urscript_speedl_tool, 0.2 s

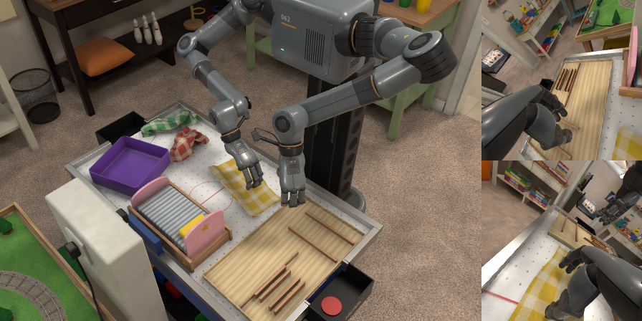R -17 1034 1014, 1 100 0, 58 0 -82, 72, tips 17 2 124, 28 91 125, 6 91 125, -17 91 121. L 86 920 820, -2 98 20, -12 -21 97, 24, tips 17 -26 124, 25 -67 125, 6 -67 125, -14 -68 121. Base. Camera 1070, -3 69 72, 100 4 0

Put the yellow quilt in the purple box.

speedl(in_tool([-0.001, 0.000, 0.023, 0.00, 0.00, 0.00]), a=5) # right
rq_move(64) # right
set_thumb([0.000, 0.000, 0.000]) # right
set_index([0.000, 0.000, 0.000]) # right
set_middle([0.000, 0.000, 0.000]) # right
set_ring([0.000, 0.000, 0.000]) # right
speedl(in_tool([0.000, 0.000, 0.000, 0.00, 0.00, 0.00]), a=5) # left
rq_move(190) # left
set_thumb([0.000, 0.000, 0.000]) # left
set_index([0.000, 0.000, 0.000]) # left
set_middle([0.000, 0.000, 0.000]) # left
set_ring([0.000, 0.000, 0.000]) # left
set_base([0.000, 0.000, 0.00])
